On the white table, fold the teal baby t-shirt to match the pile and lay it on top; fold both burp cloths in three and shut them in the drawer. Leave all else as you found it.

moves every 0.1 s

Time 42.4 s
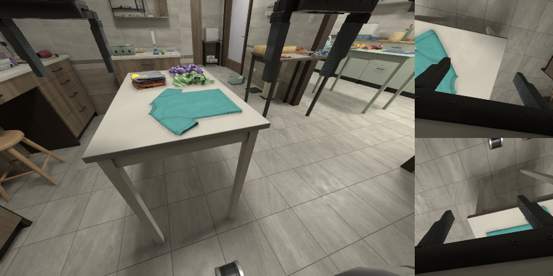C539 R539517313500600500403500475110e595477271 L435518326500600500403500475110e414479259 E485539

hold
E490500
E465499
E431499
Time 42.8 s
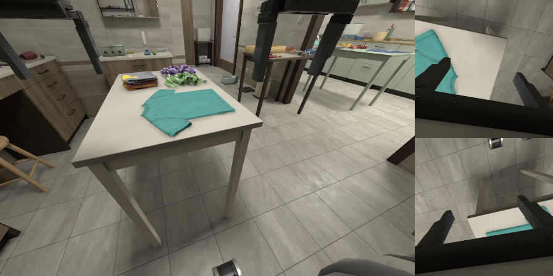C539 R532517316500600500406500467110e592477279 L427518321500600500406500467110e411479252 E480539

E401498
E385498
E388498
E410499
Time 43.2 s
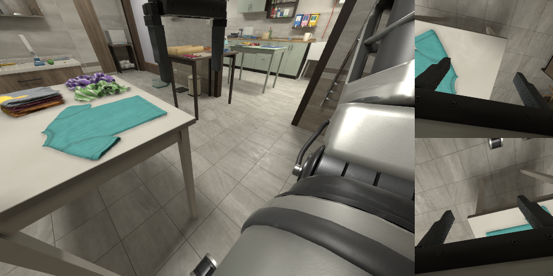C538 R488517321500600500431500427110e559478316 L393518278500600500431500427110e411480209 E453538

E444499
hold
hold
hold
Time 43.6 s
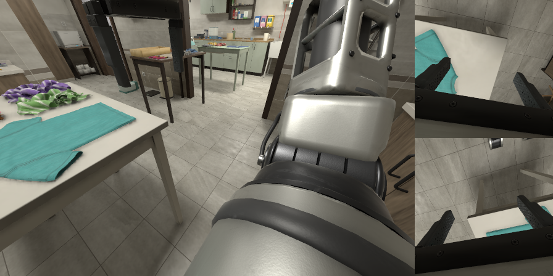C538 R476517319500600500442500418110e546478323 L388518262500600500442500418110e414480197 E445538

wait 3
E502500
E517502
E545506
E579510
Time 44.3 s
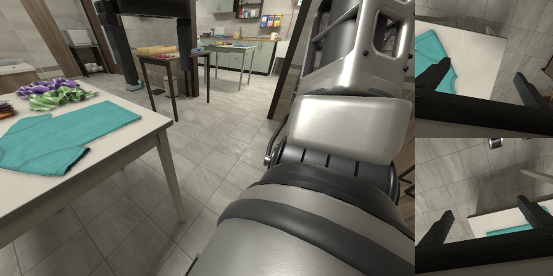C538 R482517320500600500437500423110e552477320 L390518270500600500437500423110e412479203 E449538

E609514
E628516
E633517
E624516
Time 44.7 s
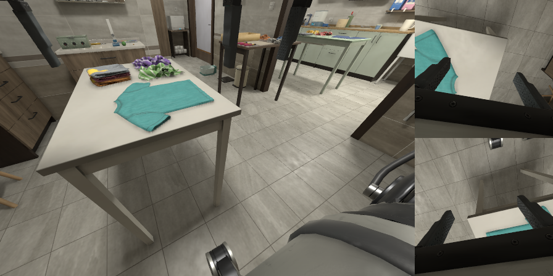C542 R529516318500600500407500464110e590476282 L424517319500600500407500464110e411478250 E478542

E602513
E568509
hold
hold
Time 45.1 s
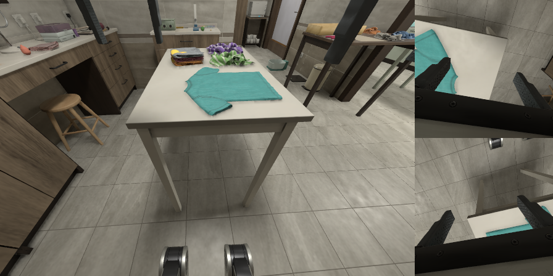C545 R557515303500600500400500498110e603475249 L459516340500600500400500498110e423477279 E498545

hold
hold
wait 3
R500499500 L500499500
R500495500e500495500 L500495500e500495500
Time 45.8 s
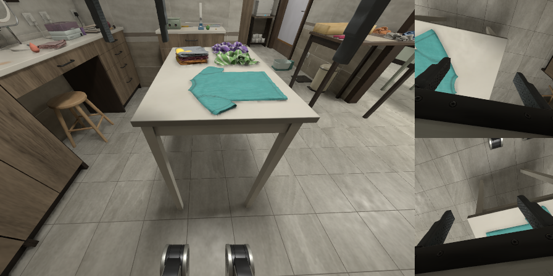C545 R559515301500600500400500500110e603475246 L462516341500600500400500500110e424477282 E500545

R500491500e500490500 L500491500e500490500
R500487500e500486500 L500487500e500486500
R500483500e500483500 L500483500e500483500
R500479500e500480500 L500479500e500480500
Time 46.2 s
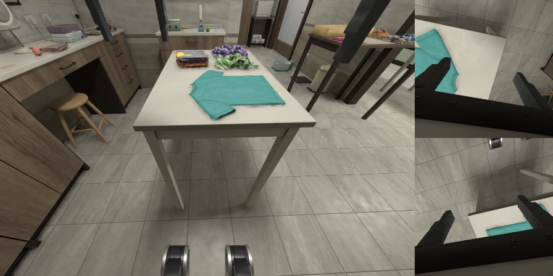C545 R559514301500600500400500500110e603475246 L462515341500600500400500500110e424477282 E500545

R500476500e499478500 L500475500e501479500
R500475500e499478500 L500475500e502479500
R500477500e499479500 L500477500e501479500
R500479500e500479500 L500479500e500480500
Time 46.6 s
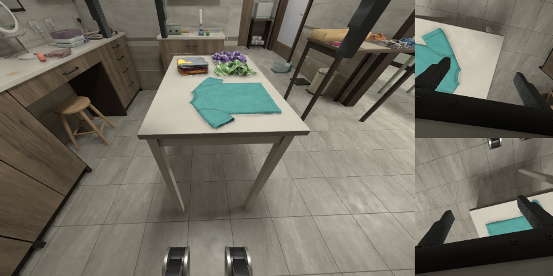C545 R559513301500600500400500500110e603473246 L462514341500600500400500500110e425476282 E500545

R500480500e500480500 L500480500e500480500
R500481500e500481500 L500482500e500480500
R500481500e500480500 L500481500e500480500
R500481500e500480500 L500481500e499480500
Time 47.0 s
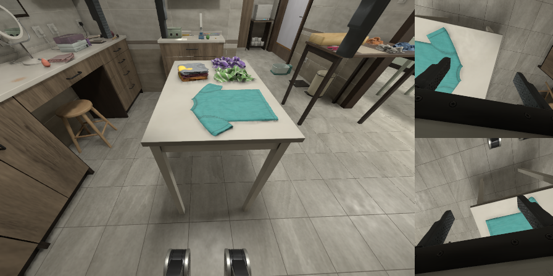C545 R559513301500600500400500500110e603475246 L462514341500600500400500501110e425477282 E500545

R500480500e500480500 L500480500e500480500
R500480500e500480500 L500480500e500480500
R500479500e500480500 L500479500e500480500
R500480500e500480500 L500480500e500480500
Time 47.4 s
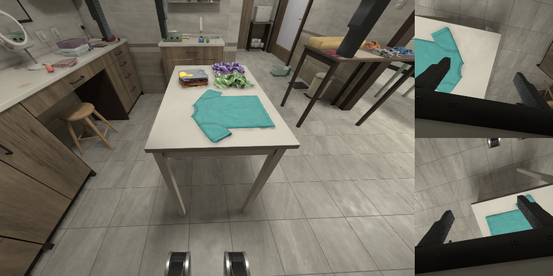C545 R559513301500600500400500500110e602475246 L462514341500600500400500500110e425477282 E500545

R500482500e500481500 L500482500e499480500
R500481500e500480500 L500481500e500480500
R500479500e500480500 L500479500e500480500
R500480500e500480500 L500480500e500480500
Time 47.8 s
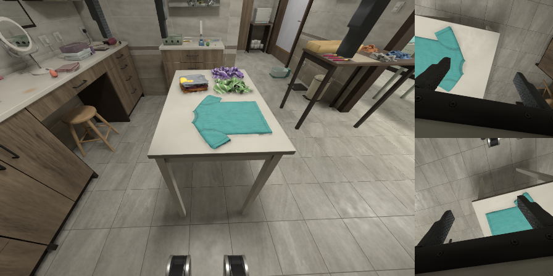C545 R559513301500600500400500500110e602475246 L462514341500600500400500500110e425477282 E500545

R500482500e500480500 L500481500e500480500
R500480500e500480500 L500480500e500480500
R500480500e500480500 L500480500e500480500
R500480500e500480500 L500480500e500480500
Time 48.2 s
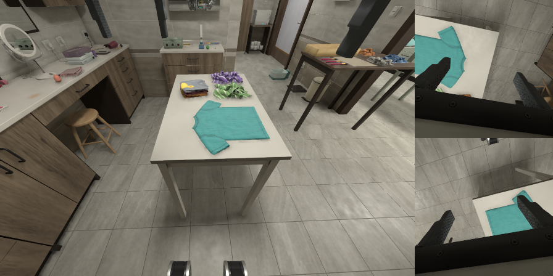C545 R559513301500600500400500500110e602473246 L462514341500600500400500500110e425476281 E500545

R500480500e500480500 L500480500e500480500
R500480500e500480500 L500480500e500480500
R500480500e500480500 L500481500e500480500
R500482500e501481500 L500482500e499481500
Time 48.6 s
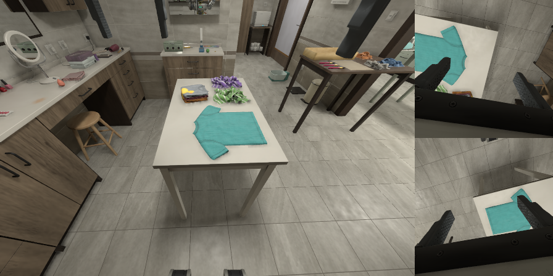C545 R559513301500600500400500500110e602475246 L462514341500600500400500500110e425477282 E500545

R500486500e502482500 L500485500e498481500
R500490500e502486500 L500490500e498485500
R500495500e501493500 L500495500e499492500
hold
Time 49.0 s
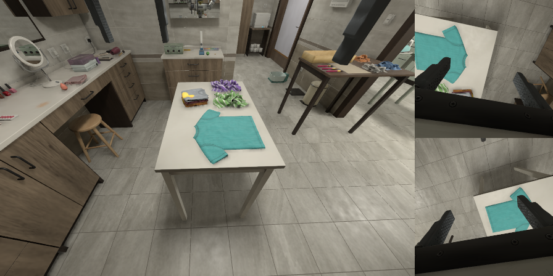C545 R559515301500600500400500500110e603475246 L462516341500600500400500501110e424477282 E500545

hold
hold
hold
E500506
E500527
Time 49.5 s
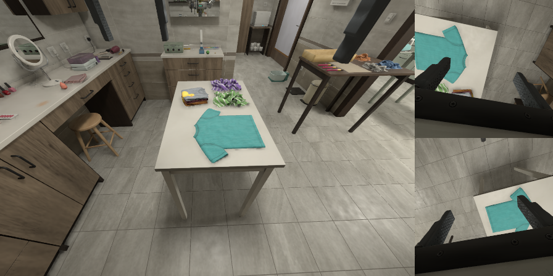C546 R559515301500600500400500500110e603475246 L462516341500600500400500500110e424477282 E500546

E500551
E500566
E500558
hold
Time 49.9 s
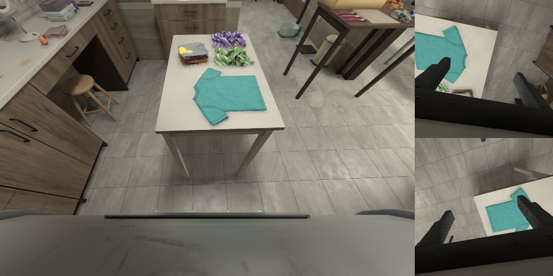C560 R559510305500600500400500500110e603470250 L462511345500600500400500501110e424472285 E500560

hold
hold
hold
hold
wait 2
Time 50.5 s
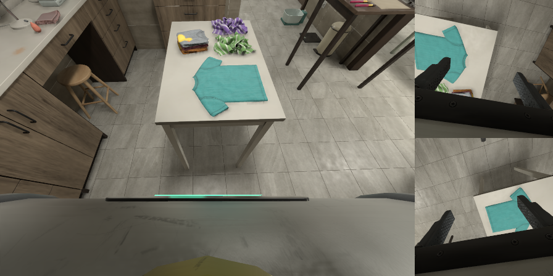C562 R559510305500600500400500500110e603470250 L462510345500600500400500501110e424472286 E500562

R498505504500506500495 L502506499500493500495
R497511508500512500490 L505511498500485500490
R497514509500514500500 L505513498500482500500
R497514509500514500495e499501508 L505513497500483500495
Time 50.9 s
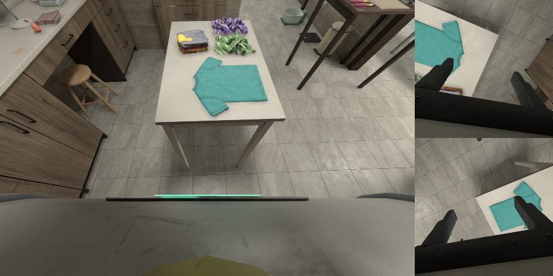C562 R558513308500600500401500515100e602469251 L464514344500600500402500482100e424472286 E500562

R497514509500514500500e502505512 L505513497500483500500
R497514509500514500495e502506513 L505513497500482500495
R496513509500514500500e500504510 L506514497500483500500e496504503
R496513509500513500495e500504510 L505513497500483500495e493508505
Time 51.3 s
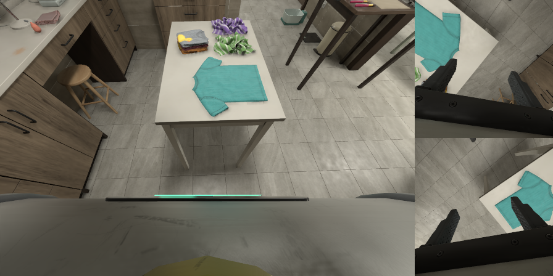C562 R557520313500600500408500538085e602471257 L467521343500600500411500454085e423472286 E500562

R496513510500513500500e501506511 L504513498500483499500
R497514510501514500495e502506512 L505513498500483500495
R497514509501514500500e500504510 L506513497500483500500e499502502
R497513509500514500495e499504510 L506513497500483500495e496505504
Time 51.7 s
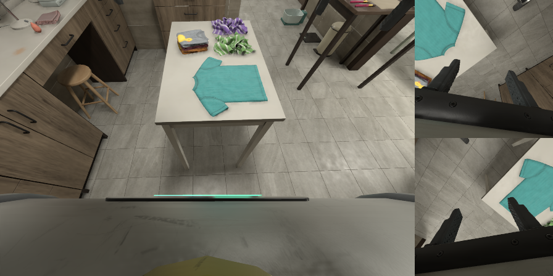C562 R555527317500600500418500557075e602473262 L469527342500600500426500432075e422473287 E500562

R496513509500514500500e500507512 L504514497500482500500
R497513509500513500495e501508512 L505513498500482500495
R498514508500513500500e499506510 L506512497500483500500e499503503
R497513509500514500495e498504510 L505513497500483500495e496506505
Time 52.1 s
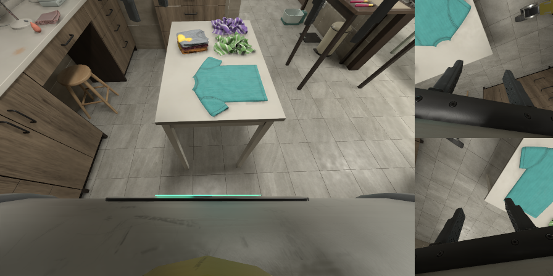C562 R554533321500600500432500573065e602476267 L471533340500600500447500415065e422474288 E500562

R496514509500514500500e498504510 L504514498500483500500
R496514510500514500495e499506510 L505513498500483500495
R497514509500514500500e500508511 L506513497500483500500
R497513509501513500495e500509511 L505513497500483500495e500502502
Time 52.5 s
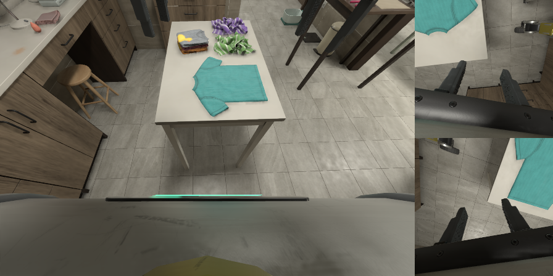C562 R552538324500600499447501585060e601478272 L473538340499600500468500405060e423475289 E500562

R496513509501513500500e499507510 L505513497500483500500e499504503
R496513509500514500495e498506510 L505513498500483499495e500504504
R497513509500514500500e497505510 L505513497500483500500e501503503
R497514509500513500495e497506510 L505513497500482500495e501504504
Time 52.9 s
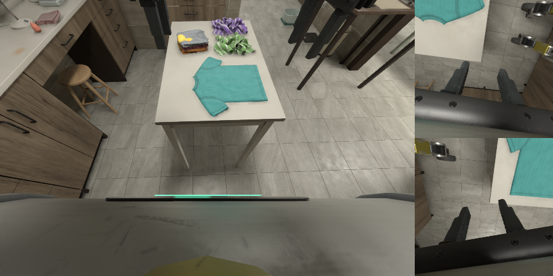C562 R551544328500600500466500594050e600481277 L475544338500600500494500400050e423477290 E500562

R497514509500513500500e496505509 L506513497500482500500e502503504
R496512509500513501500e495503508 L505512498500484500500e501504504
R498508505500508500500 L502508499500491500500
L501503499500497500500
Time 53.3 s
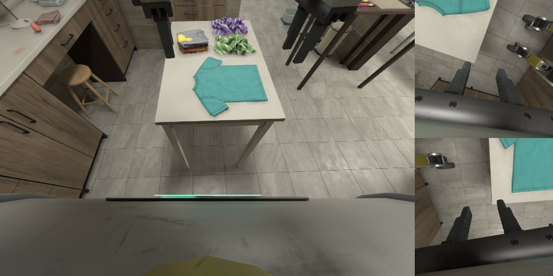C562 R550549332500600500483501599045e598483280 L477549337500600500517500401045e424478292 E500562

hold
L500499500
B501500500
B509500496
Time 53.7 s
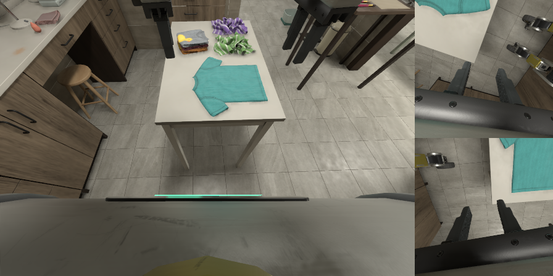C562 R550549332500600500483500599045e598483280 L477549337500600500517500401045e424478292 E500562

B523500490
B538499484
B549499480
B553499478
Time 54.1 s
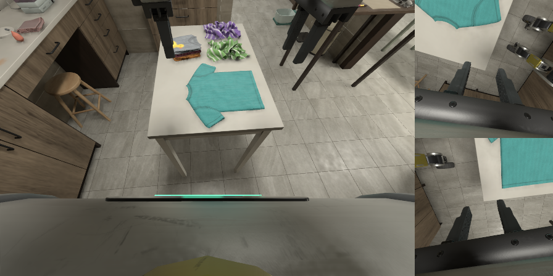C562 R550549332500600500483500598045e598483280 L477549337500600500517500401045e424478292 E500562

L501500500 B550499479
B541499483
L500499498 B527500489
L499499498 B511500495
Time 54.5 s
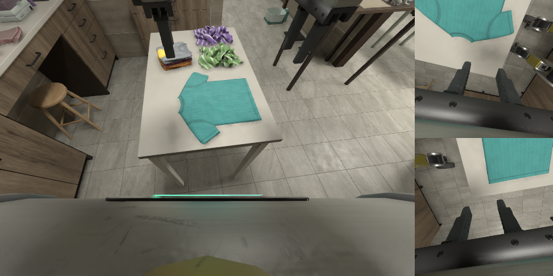C562 R550549332500600499483501598045e598483279 L477549337500600499517499401045e424478290 E500562

B501500499
B499500500
B501500499
B503500499
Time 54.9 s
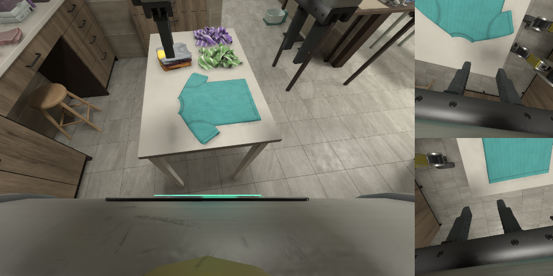C562 R550549332500600500483500598045e598483280 L477549337500600500517500401045e424478292 E500562

B505500498
B506500498
B506500498
B507500497
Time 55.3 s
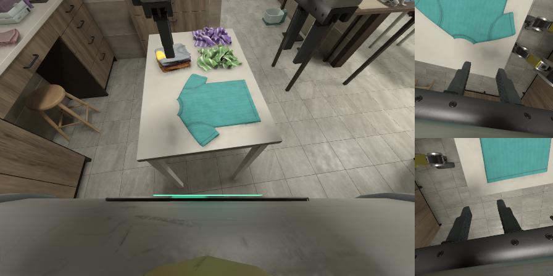C562 R550549332500600500483500598045e598483280 L477549337500600500517500401045e424478291 E500562

B507500497
B508500497
B508500496
B509500496
